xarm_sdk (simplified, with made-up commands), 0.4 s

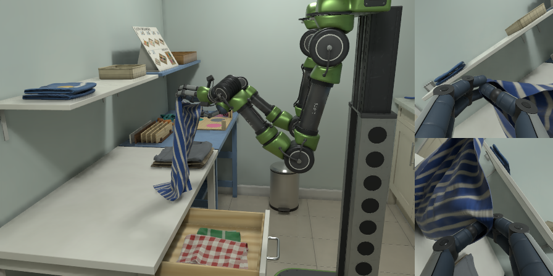R 582 -126 1119, 86 49 -13, 36 -40 84, 0, tips 0 -5 145, 12 2 147, -12 3 147. L 610 92 1229, 97 -25 3, -18 -77 -62, 0, tips 0 3 141, 12 -4 144, -12 -5 144. Base. Camera 242 1457 1451, 18 -94 -28, -98 -18 -3
right.set_servo_cartesian([581.8, -126.3, 1119.0, 99.1, -31.4, 114.7])
right.set_gripper_position(0)
right.move_thumb(0.0, -5.1, 145.1)
right.move_index(11.5, 2.3, 146.6)
right.move_middle(-11.5, 3.3, 146.7)
left.set_servo_cartesian([610.4, 91.9, 1228.6, -87.3, -51.7, -106.6])
left.set_gripper_position(0)
left.move_thumb(0.0, 2.9, 140.7)
left.move_index(11.5, -4.3, 143.7)
left.move_middle(-11.5, -5.1, 144.3)
base.move(0.0, 0.0, 0.0)

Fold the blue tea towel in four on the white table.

right.set_servo_cartesian([588.4, -135.3, 1164.9, 96.0, -21.7, 113.6])
right.move_thumb(0.0, 20.6, 128.9)
right.move_index(11.5, -18.3, 135.3)
right.move_middle(-11.5, -18.3, 135.2)
left.set_servo_cartesian([610.8, 98.7, 1235.8, -84.3, -35.5, -116.3])
left.move_thumb(0.0, -11.7, 132.6)
left.move_index(11.5, 8.0, 137.7)
left.move_middle(-11.5, 7.9, 137.7)
